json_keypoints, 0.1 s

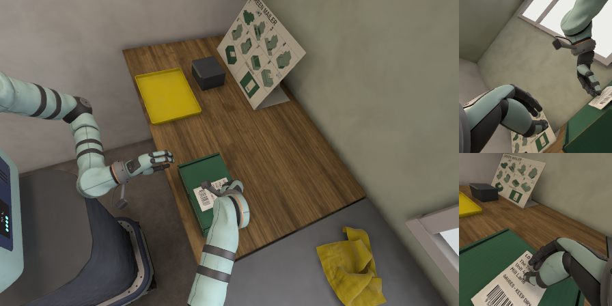R 552 -69 868, -24 42 -87, 96 26 -13, 13, tips 12 27 105, 18 52 105, 3 53 105. L 424 52 913, 86 2 -51, -51 -4 -86, 16, tips 13 -25 104, 18 -54 105, 4 -54 105. Base. Camera 365 -293 1557, 32 41 -85, 90 -42 14
{"right": {"points": [579.9, -120.0, 973.1, 535.8, -73.4, 870.4, 567.4, -64.8, 866.0], "thumb": [12.3, 26.7, 104.8], "index": [17.7, 52.1, 105.4], "middle": [3.2, 52.5, 105.3]}, "left": {"points": [320.6, 50.0, 974.5, 414.3, 51.3, 897.3, 432.9, 52.8, 928.5], "thumb": [12.7, -24.8, 104.3], "index": [17.8, -53.7, 105.1], "middle": [3.9, -53.8, 105.5]}, "base": [0.0, 0.0, 0.000]}

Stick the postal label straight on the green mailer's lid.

{"right": {"points": [580.1, -120.4, 979.1, 531.9, -74.7, 877.2, 569.8, -64.5, 871.6], "thumb": [12.2, 26.8, 104.8], "index": [17.7, 52.0, 105.4], "middle": [2.1, 65.8, 110.2]}, "left": {"points": [321.6, 49.8, 974.1, 415.2, 51.2, 896.8, 433.9, 52.7, 928.1], "thumb": [12.5, -25.2, 104.9], "index": [17.8, -53.3, 105.2], "middle": [3.9, -53.7, 105.5]}, "base": [0.1, 0.0, 0.000]}
